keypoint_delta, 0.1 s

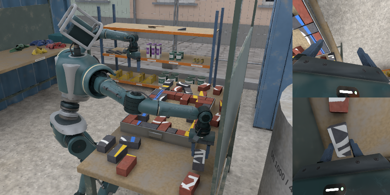R 244 723 957, -1 100 0, -96 0 27, 52. L -92 557 1750, 0 100 0, -58 0 81, 110. Base. Camera 811, 0 41 91, 100 0 0

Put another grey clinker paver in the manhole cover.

R496449529491500507510500492 L499500501501500499501500499
